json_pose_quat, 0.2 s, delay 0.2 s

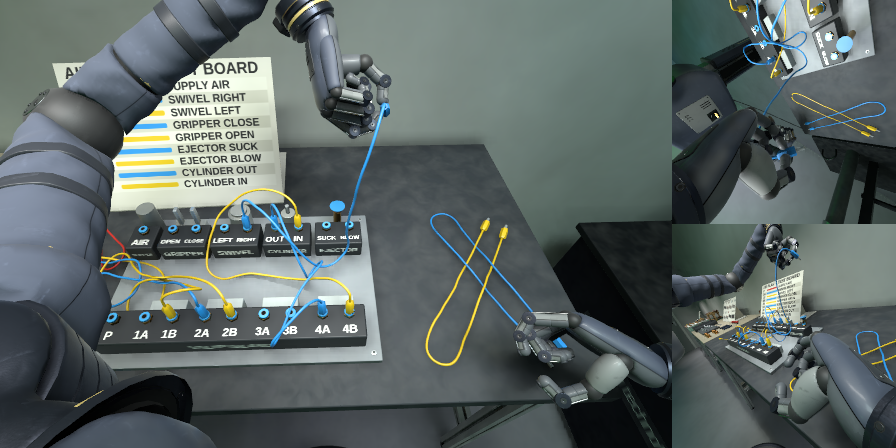R 342 -119 103, -58 65 -48, 62 74 26, 13, tips 17 27 107, 18 67 107, 6 43 75, -10 40 66, -21 39 59. L 518 150 291, 33 -86 -39, 76 0 65, 2, tips 17 -34 107, 19 -56 109, 7 -45 64, -10 -42 57, -22 -41 52. Base. Head 26 49. Camera 121 34 526, 59 29 -75, 44 -90 0
{"right": {"position": [0.342, -0.119, 0.103], "rotation": [0.428, -0.232, -0.829, -0.275], "gripper": 0.013, "thumb": [0.017, 0.027, 0.107], "index": [0.018, 0.067, 0.107], "middle": [0.006, 0.043, 0.075], "ring": [-0.010, 0.040, 0.066], "little": [-0.021, 0.039, 0.059]}, "left": {"position": [0.518, 0.150, 0.291], "rotation": [0.542, 0.697, 0.455, -0.116], "gripper": 0.002, "thumb": [0.017, -0.034, 0.107], "index": [0.019, -0.056, 0.109], "middle": [0.007, -0.045, 0.064], "ring": [-0.010, -0.042, 0.057], "little": [-0.022, -0.041, 0.052]}, "base": [0.000, 0.000, 0.000], "head": [0.452, 0.852]}

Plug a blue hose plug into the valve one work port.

{"right": {"position": [0.341, -0.119, 0.103], "little": [-0.021, 0.039, 0.060]}, "left": {"position": [0.453, 0.213, 0.303], "rotation": [0.598, 0.504, 0.592, -0.192], "gripper": 0.000, "thumb": [0.020, -0.053, 0.095], "index": [0.022, -0.038, 0.096], "ring": [-0.010, -0.043, 0.057], "little": [-0.022, -0.041, 0.051]}}
